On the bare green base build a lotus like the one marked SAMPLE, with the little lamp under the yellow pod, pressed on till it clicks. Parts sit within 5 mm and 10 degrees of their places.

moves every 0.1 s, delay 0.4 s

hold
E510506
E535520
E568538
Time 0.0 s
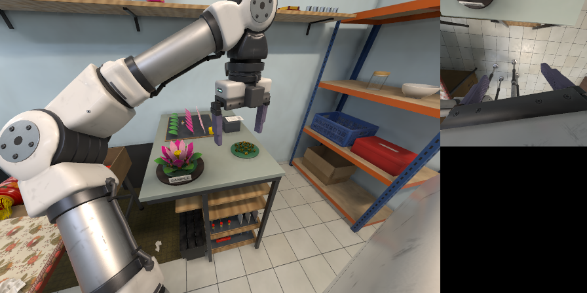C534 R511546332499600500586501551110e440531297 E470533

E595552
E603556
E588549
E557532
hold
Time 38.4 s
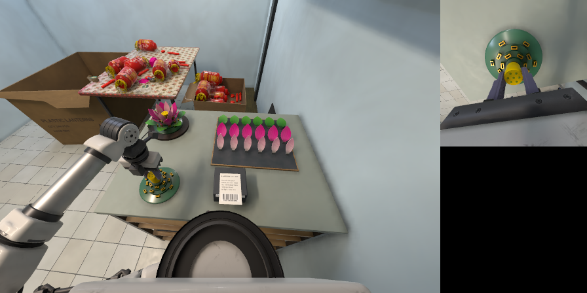C550 R437626317500600499600500492034e412579232 E500550

R500500500
hold
hold
hold
hold
hold
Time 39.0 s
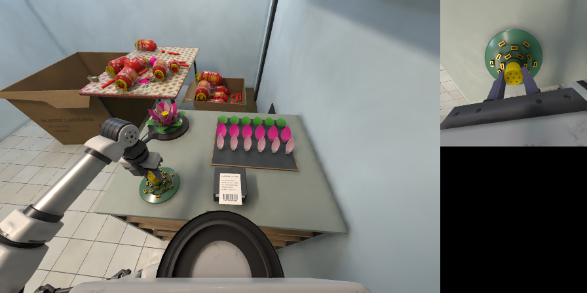C550 R437626317500600500600500492034e412580232 E500550

hold
R500502500
R500503500
R500504500
R500500500
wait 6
R500498501
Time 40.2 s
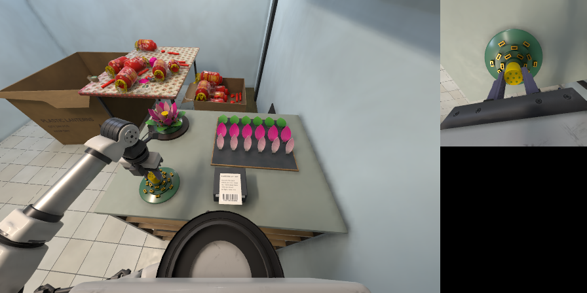C550 R437626317500600499600500492034e412580232 E500550

hold
R500498501
R500500500
R500501500
R500502500
R500503500
R500503500
R500504500
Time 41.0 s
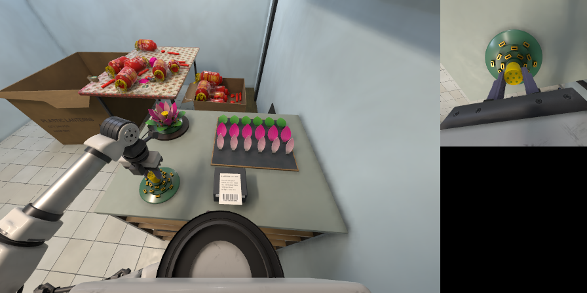C550 R437625318500600499600500492034e412579232 E500550

R500505500
R500500500
hold
hold
hold
hold
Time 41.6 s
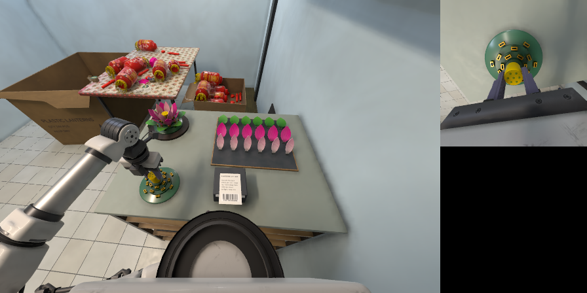C550 R437626318501600500600499492034e412580232 E500550

hold
R500501500
R500502500
R500503500
R500504500
R500500500
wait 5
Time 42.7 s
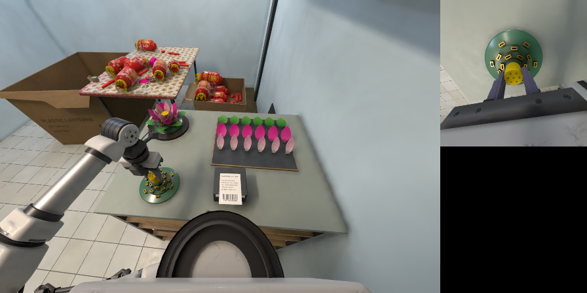C550 R437626318500600499600500492034e412580232 E500550

hold
R500498500
hold
R501498500
R502500500
R501501500
R500502500
R500503500
R500503500
